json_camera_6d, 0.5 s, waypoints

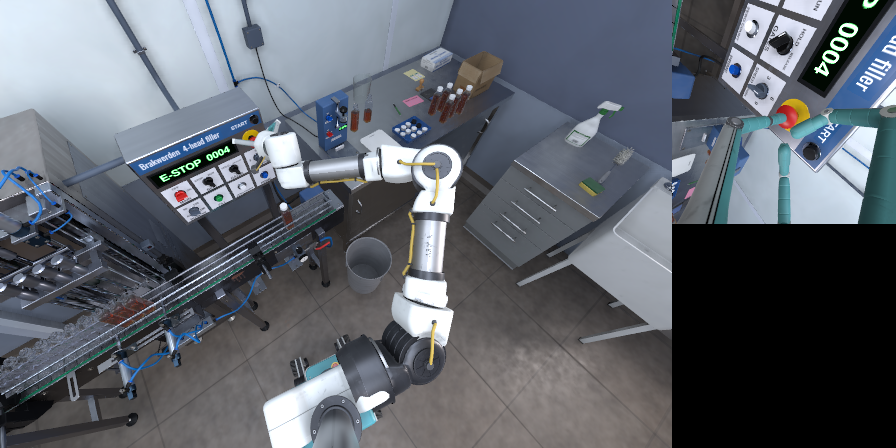R -272 -275 895, -48 -30 82, -33 -81 -48, 10, tips 0 -2 200, 13 8 146, -14 8 146. Base. Camera 1999, 0 -51 -86
{"arm": {"position": [-0.272, -0.275, 0.895], "rotation": [-0.813, 0.502, -0.294, -0.327, -0.812, -0.483], "gripper": 0.010, "thumb": [0.000, -0.002, 0.200], "index": [0.013, 0.008, 0.146], "middle": [-0.014, 0.008, 0.146]}, "base": [0.000, 0.000, 0.000]}

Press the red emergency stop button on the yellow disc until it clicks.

{"arm": {"position": [-0.243, -0.238, 0.879], "rotation": [-0.814, 0.502, -0.292, -0.327, -0.812, -0.484], "gripper": 0.009, "thumb": [0.000, 0.000, 0.199], "index": [0.014, 0.008, 0.145], "middle": [-0.014, 0.008, 0.147]}, "base": [0.000, 0.000, 0.000]}
